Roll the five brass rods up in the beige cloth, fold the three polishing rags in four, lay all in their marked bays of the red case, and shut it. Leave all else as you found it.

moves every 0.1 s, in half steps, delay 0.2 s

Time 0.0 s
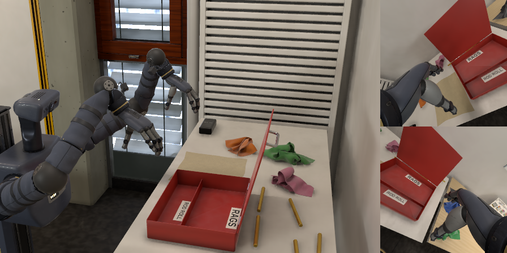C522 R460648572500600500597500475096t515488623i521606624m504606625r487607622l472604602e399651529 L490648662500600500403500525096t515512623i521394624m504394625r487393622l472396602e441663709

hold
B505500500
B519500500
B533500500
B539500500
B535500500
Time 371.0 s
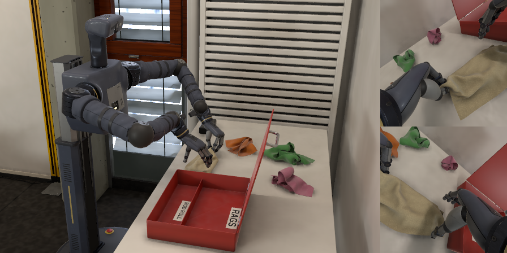C522 R507717684502600503596498472093t515492624i521599626m504601625r487601621l472600604e455655613 L526725729489597476417505556000t515463624i521449626m502453625r488454622l473451609e484648823

R505528518
R505530513
R503530505
R499528503
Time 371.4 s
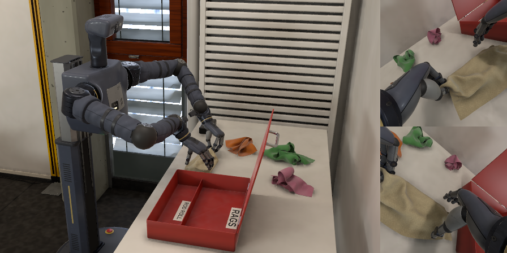C522 R509722688503600503596498471094t515492624i521601625m504601625r487602621l472601604e457658618 L526725729489597476417505556000t515463624i521449626m502453625r488454622l473451609e484648823

R498524501
R500522500
R499520498
R499516498
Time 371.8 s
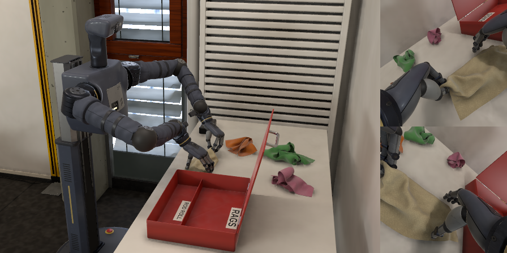C522 R509728688503600503596498471094t515492624i521601625m504601625r487602621l472601604e457662619 L526725729489597476417505556000t515463624i521449626m502453625r488454622l473451609e484648823

R500512500t500501500
R502512499
R502508499t500503501
R500506500
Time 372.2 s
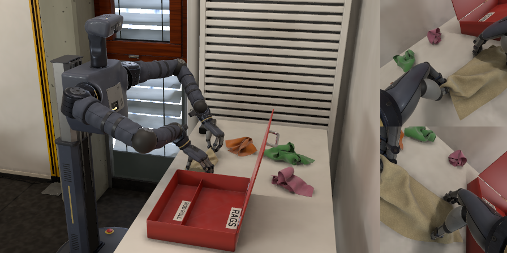C522 R509732689503600503596498471096t515490624i521601625m504601625r487602621l472601604e457664620 L526725729489597476417505556000t515463624i521449626m502453625r488454622l473451609e484648823

Rt500505501
hold
Rt500505501
hold
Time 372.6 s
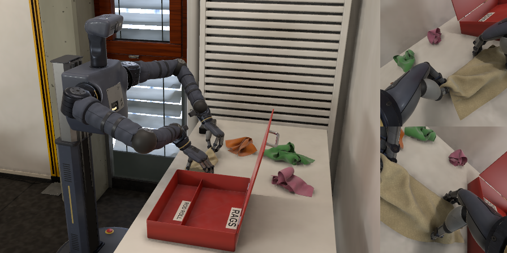C522 R509732689503600504596499471096t515490624i521601625m504601625r487602621l472601604e457664620 L526725729489597476417505556000t515463624i521449626m502453625r488454622l473451609e484648823

Rt500506501
Rt500506502
Rt500509501i500496500m500496500r500496500l500502499
Ri500494500m500494500r500495500l500501500
R501504497t500506500r500495500
Rt500506500i500495500m500494500r500494500
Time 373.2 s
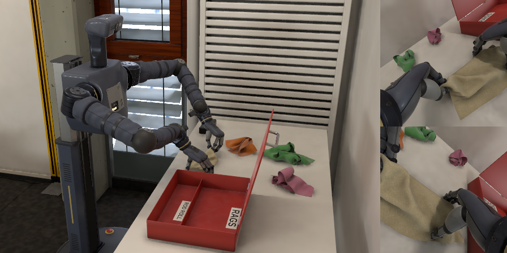C522 R509732689502600504596499471094t515491624i521600625m504601625r487601621l472601604e457664620 L526725729489597476417505556000t515463624i521449626m502453625r488454622l473451609e484648823

Rt500507500i500494500m500494500r500494500l500497501
Rt500508500i500494500r500494500l500497502
Rt500508500i500494500m500494500r500495500
Rt500503500i500494500m500495500r500495500l500501500
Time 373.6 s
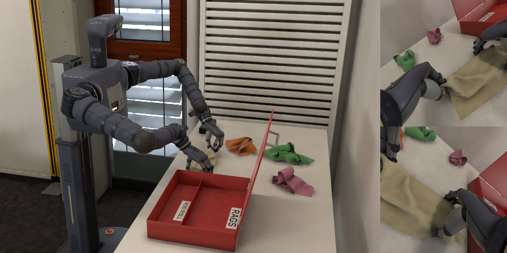C522 R509732689503600504596498471082t515496624i521593625m504594625r488593621l473601604e457664620 L526725729489597476417505556000t515463624i521449626m502453625r488454622l473451609e484648823

Ri500494500m500495500r500495500l500499500
Ri500494500m500495500r500495500l500498501
Rt499502501i500494501m500495501r500495500l500496502
Ri500494501m500495501r500495500l500495502
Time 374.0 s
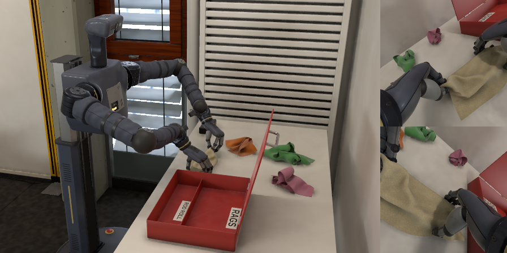C522 R509732688503600504596499471074t516499624i521588625m504588625r488587621l472600605e456664620 L526725729489597476417505556000t515463624i521449626m502453625r488454622l473451609e484648823

Ri500494500m500495500r500495500
Rt499502501i500496500m500495500r500495500
Rm500495500r500495500l500493501
Rt500502500i500495500m500495500r500495500l500492501
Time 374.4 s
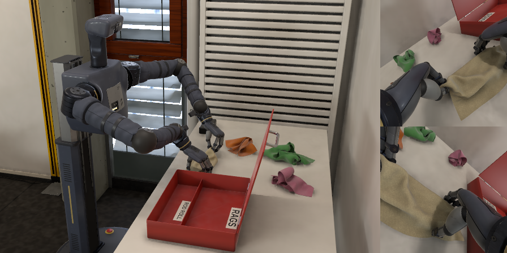C522 R510732688503600503596498471073t516497624i521586626m504585626r488582621l473593608e457664620 L526725729489597476417505556000t515463624i521449626m502453625r488454622l473451609e484648823

Rt500501500m500495500r500495500l500493501
Ri500495500m500494500r500495500l500494500
Ri500495500r500495500l500495500
Ri500495500m500494500r500495500l500495500
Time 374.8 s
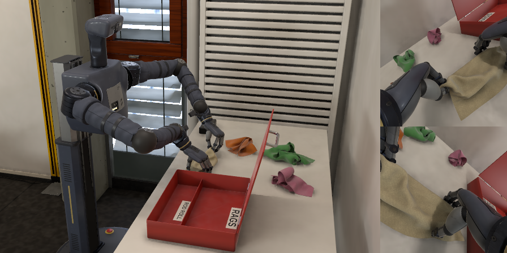C522 R510732688503600503596498471072t516495624i521583626m504582626r487578622l473585609e457664620 L526725729489597476417505556000t515463624i521449626m502453625r488454622l473451609e484648823

Ri500495500r500495500l499495500
Ri500495500m500494500r500495500l500495500
Rt499503501i500495500m500494500r500494500l500495500
Ri500495500r500494500l500495500
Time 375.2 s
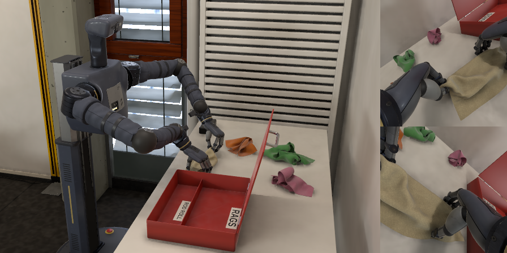C522 R510732688503600503596498471071t516494624i521580626m504579626r487574622l473578609e457664620 L526725729489597476417505556000t515463624i521449626m502453625r488454622l473451609e484648823

Ri500494500m500493499r500494500l500495500
Rt499504501i500494500m500493499r500493499l500495500
Rt499504501i500493500r501493499l500495500
Ri500493499m500494499r501493499l500495500
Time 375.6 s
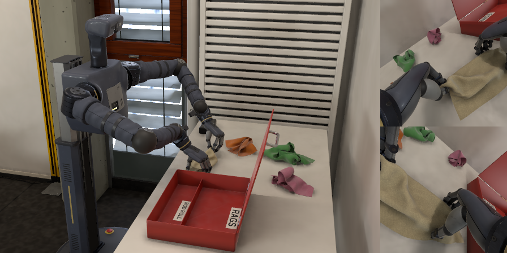C522 R510732688504600503596497471070t516491624i521577626m504576626r487570622l473572609e457664620 L526725729489597476417505556000t515463624i521449626m502453625r488454622l473451609e484648823

Rt499505501i500493499m501494499l500495500
Ri500492499m500494499r500497500l500495500
Ri500498500m500494500r500499500l500495500
Rl500495500
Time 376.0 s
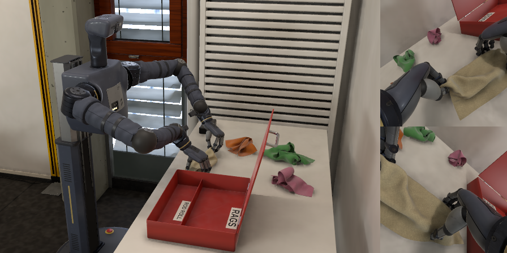C522 R510732688503600503596498471069t516489623i521573626m504571626r487566622l473566609e457664620 L526725729489597476417505556000t515463624i521449626m502453625r488454622l473451609e484648823

Ri500498499m500499499l500499500
Rt499512503i500495499m501497499r500498499l500505500
Rt499517503i500492498m501496498
Rt499518503
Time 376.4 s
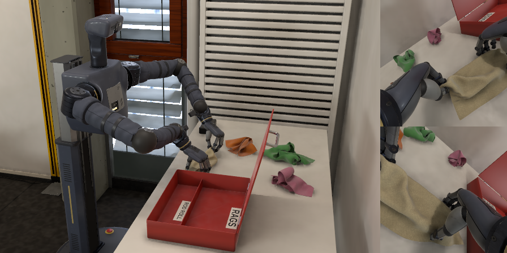C522 R510732688504600503596497471069t516489623i521573626m503571626r487566622l473560609e457664620 L526725729489597476417505556000t515463624i521449626m502453625r488454622l473451609e484648823

Rm500495499
hold
hold
hold
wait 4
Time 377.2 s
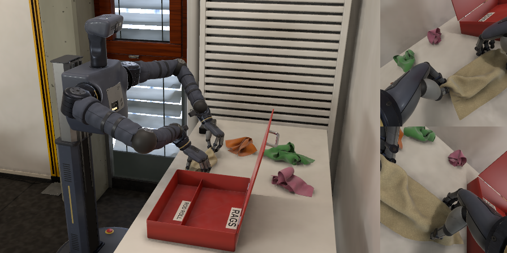C522 R510732688503600503596498471068t517490623i521573625m504572626r487566622l472566609e457664620 L526725729489597476417505556000t515463624i521449626m502453625r488454622l473451609e484648823

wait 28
R497506502t499521503i499490498m500493498
R495506503t499536502i499483496m501490497r501496499
R492506502t501552498i499475493m501486495r501494498
R490506503t501554497i499474492m501485495
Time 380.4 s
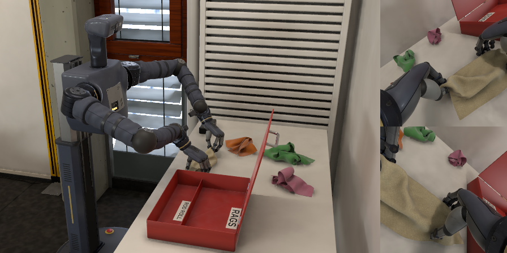C522 R509732688503600503596498471067t517490623i521573625m504572626r487566622l472566609e457664620 L526725729489597476417505556000t515463624i521449626m502453625r488454622l473451609e484648823

R489506504t500549498i499476493m500486495e496510500
Rt499542500i499480495m500488497r500496499
Rt499533500i500484496m500492498
Rt498525501i501487497m501493498
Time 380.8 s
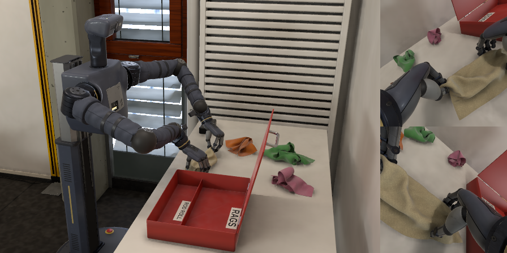C522 R509731689504600503596497471059t518496625i520571625m504569625r488564621l472566609e456664620 L526725729489597476417505556000t515463624i521449626m502453625r488454622l473451609e484648823

Rt498519501i501489498m501494498r500501501
Rt498512501i501492499m500496499r500502501
Rt497507501i500495500m500497500
hold
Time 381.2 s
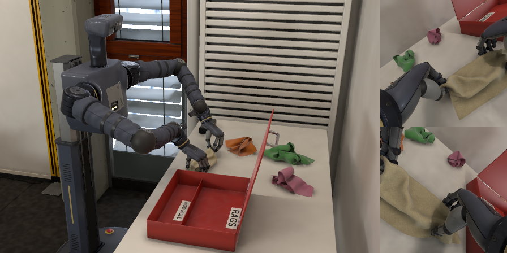C522 R508730689504600503596497471059t518497625i521571625m504570625r488562621l472566609e456664620 L526725729489597476417505556000t515463624i521449626m502453625r488454622l473451609e484648823

Rr500501500
R493516500
hold
hold
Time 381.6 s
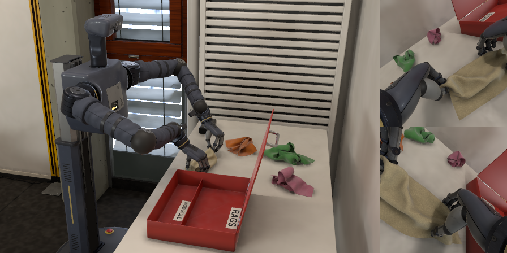C522 R508731689505600503595497470061t517495624i521572626m504570625r488563621l472566609e456664620 L526725729489597476417505556000t515463624i521449626m502453625r488454622l473451609e484648823

hold
R494512501 L499498498
R494508501 L499496498
R494504501 L499494498
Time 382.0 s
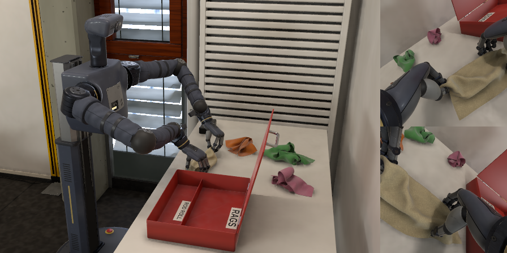C522 R508731689505600503595497471061t517495625i521572626m504570625r488564621l472566609e456664620 L526725729489597476417505556000t515463624i521449626m502453625r488454622l473451609e484648823

R496502500 L497494499
R496500500 L497494499
R497496502 L497494499
R498494501 L496494498
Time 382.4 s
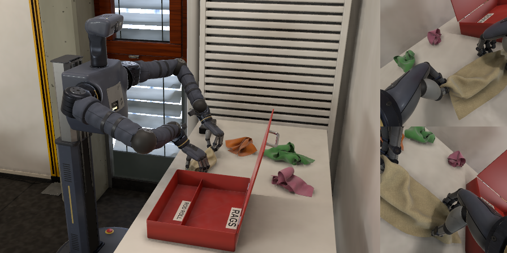C522 R508730689504600503596497471060t516497625i521572626m504570626r488564621l472566609e456664620 L525724729489597476417505556000t515463624i521449626m502453625r488454622l473451609e484648823

R498492501 L496494498
Rt500507501i500495499m500496499
Rl500499500
Rt500505500i500497499m500498499r500499500
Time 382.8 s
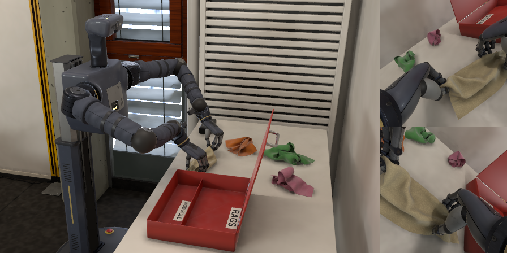C522 R508729689503600503596498471051t515501626i521567625m504568625r488564621l472566609e456663620 L525723728489597476417505556000t515463624i521449626m502453625r488454622l473451609e484647824

Rt500506500i500497499m500498499
Rt500507500i500497499
Rt500508500i500497499m500497500r500499500l500499500
Rt500508500i500496500l500498500
Rt500509500i500495500m500496500r500499500
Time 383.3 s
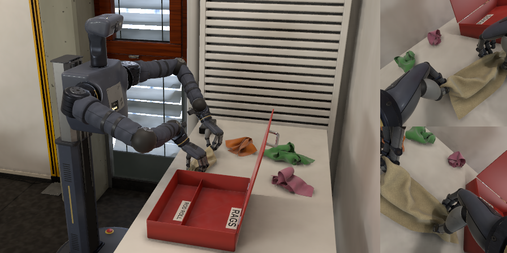C522 R508728689503600503596498471044t515506626i521564624m504565624r488563621l472565609e456663619 L525723728489597476417505556000t515463624i521449626m502453625r488454622l473451609e484647824

Rt500511499i500494499m500496499r500499500l500496500
R502498499t500514498i500492498m500493499r500498500l500494500 L500498500
R502494499t501519497i500487498m500488499l500489500 L499494498
R500492500t501517496i500488498m500488499l500490500 L501492497
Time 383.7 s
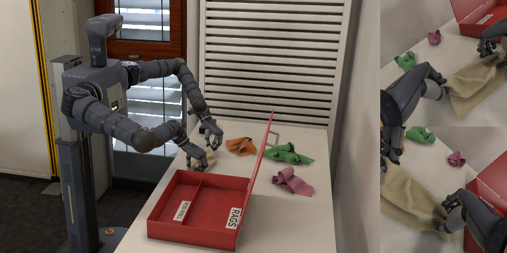C522 R507728689503600503596499471032t515513625i521558624m504561624r488562621l472562609e456663619 L525723728489597476417505556000t515463624i521449626m502453625r488454622l473451609e484647824

R500490500t501514497i499488499m501489499r500498499l500491500 L501492497
R500490500t501512497i499490498m501490499 L499492498
R500490500t500510498i499490498m501492499 L499490498
R497492499t501514496i499489495m500494498 L499490498
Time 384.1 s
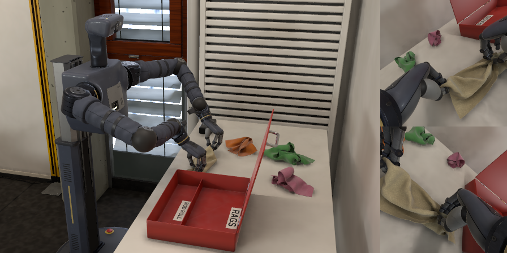C522 R508726689503600503596498471001t516531622i520546623m504548623r488560621l472550610e457662619 L525721728489597476417505556000t515463624i521449626m502453625r488454622l473451609e484647824

R497492499t501518495i498489495m500495498 L499492498
R500494500t501520493i498489494r500499500
Rt501521493i498488494m500495497
Rt501523492
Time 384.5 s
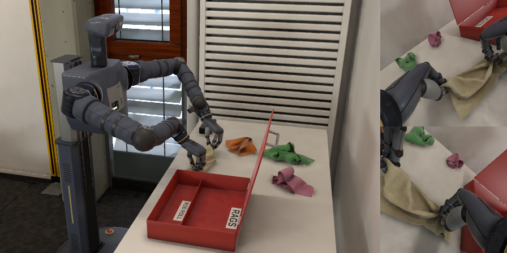C522 R508725689503600503596498471000t516530623i522545624m504545624r488559620l472549609e457661619 L525720728489597476417505556000t515463624i521449626m502453625r488454622l473451609e484646824

Rt502523491i498486493m501494496r500499500
Rt502524491
Rt502525490i499484492r500499500
Ri499483491m499493496r500499500
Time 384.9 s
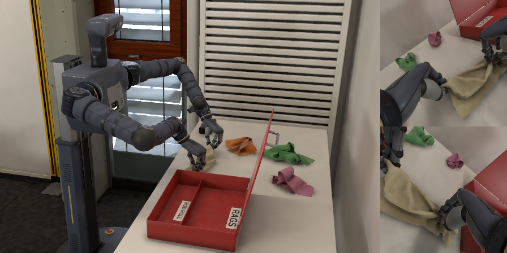C522 R508725689503600503596498471000t516532623i520546624m505545624r488558620l472549609e457661619 L525720728489597476417505556000t515463624i521449626m502453625r488454622l473451609e484646824

Rt502527489r500498500
Rt502528488i498482491
R498498501t502529487m498492495r500498500 L499496498
R498494501t502530487i498481490r500498499 L499494498
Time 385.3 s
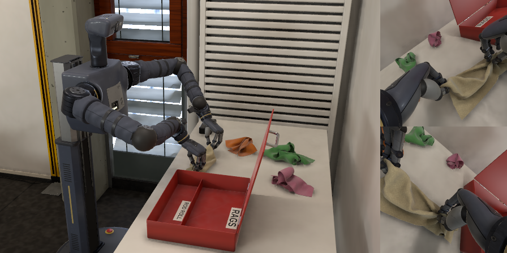C522 R508725689503600503596498471000t517532623i521546624m507545625r488556620l472549609e457661619 L525720728489597476417505556000t515463624i521449626m502453625r488454622l473451609e484646824

R500492500t503531486m499491495r500498499 L499492498
R499490498t503533485i497481490r500498499 L499490498
R497490499t503533484i497480489 L499490498
R498490501t503534483m502492495 L497490499
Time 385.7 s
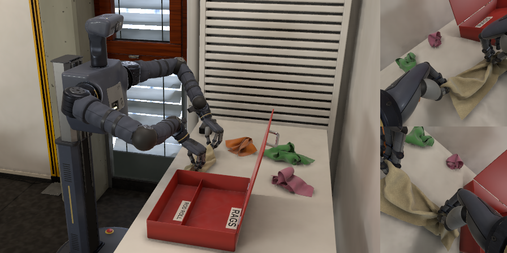C522 R508724689503600503596498471000t516532623i521546624m504543624r488554620l472549609e457660619 L525719727489597476417504556000t515463624i521449626m502453625r488454622l473451609e484646824

R500490500t503535482i497479488 L497490499
R500490500t504536482 L499490498
R499492498 L500492500
L500494500
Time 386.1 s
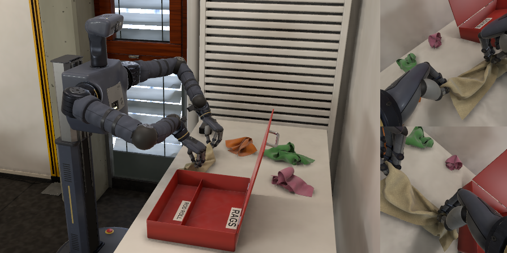C522 R508721689503600503596498471000t517532623i521546624m504543624r488553619l472549609e457659619 L524718727489597476417505556000t515463624i521449626m502453625r488454622l473451609e484646824

Rr501499500
R498498501
hold
Rr500499500
hold
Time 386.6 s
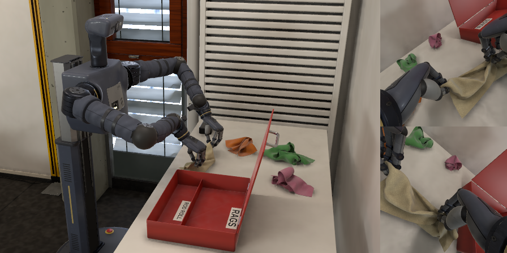C522 R508721689503600503596498471000t517533623i521547624m504543624r488553620l472549609e457659618 L525717727489597476417505556000t515463624i521449626m502453625r488454622l473451609e484646824

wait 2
Rr500499500
hold
R498496501
R498492501r500499500
R500492500
R499492498r500498500
R499492498
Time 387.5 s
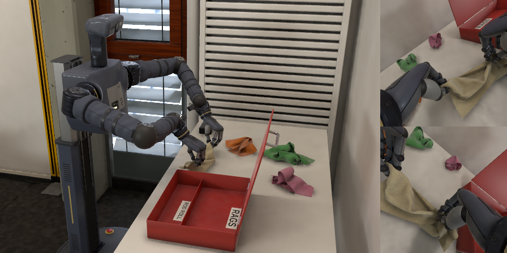C522 R508720689503600503596498471000t517533623i521547625m504543624r488552620l472549609e457658619 L525717727489597476417505556000t515463624i521449626m502453625r488454622l473451609e484646824

R498490501
R498490501r500498499
hold
R500496500
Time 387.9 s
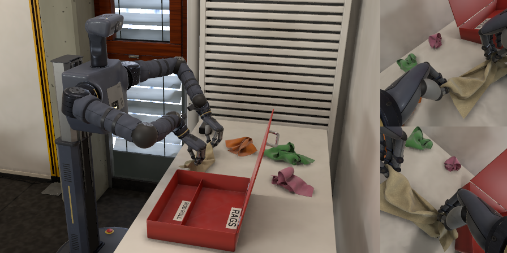C522 R508718689503600503596498471000t517533623i521547625m504543624r488550620l472549609e457657618 L525717727489597476417505556000t515463624i521449626m502453625r488454622l473451609e484646824

hold
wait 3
R497500499 L498500501
R497502499 L498506501502498499500
R500506500 L499512503503498498500
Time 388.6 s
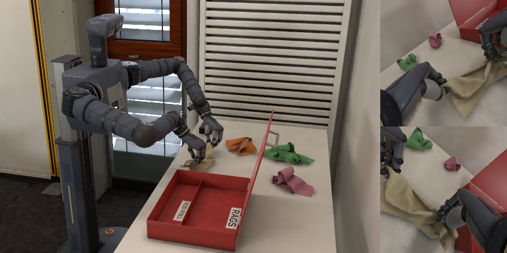C522 R508718689503600503596498471000t517533623i521547625m503543624r488549619l472549609e457657618 L525717727489597476417505556000t515463624i521449626m502453625r488454622l473451609e484646824

R502506499 L501514502505498497500
R502506499 L502518503505496497500
R501508497 L500518504505496497500
R501508497 L500518504505498497500
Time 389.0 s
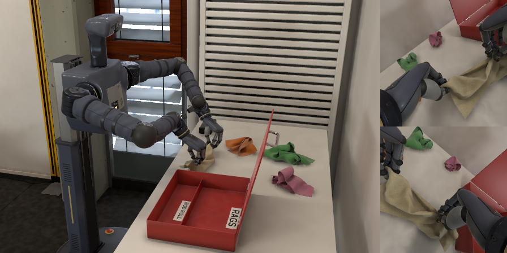C522 R508719689503600503596498471000t517533623i521547625m503543624r488549619l472549609e457658618 L525719727491597478417505555000t515463624i521449626m502453625r488454622l473451609e484647823

R501506497 L502518503504498495500
R502506499 L503518505507498496500
R502506499 L503518505508496498500
R502506499 L503516505505496497500e508498491
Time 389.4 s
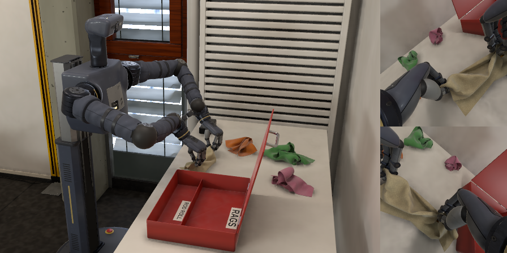C522 R508720689503600503596498471000t517533623i521547625m503543624r488549619l472549609e457658618 L525724729494598482415505553000t515463624i521449626m502453625r488454622l473451609e485649823

R501506497 L504516507505496497500e506500494
R501504497 L504516507508496498500
R501504497 L502516508508496498500
R502504499 L504512507
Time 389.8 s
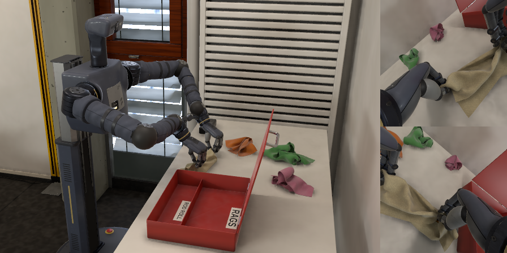C522 R509722688503600503596498471000t517533623i521547625m503543624r488549619l472549609e457659618 L526727730497599486414504551000t515463624i521449626m502453625r488454622l473451609e486649821

L503508505503498498500
R500500500
hold
hold
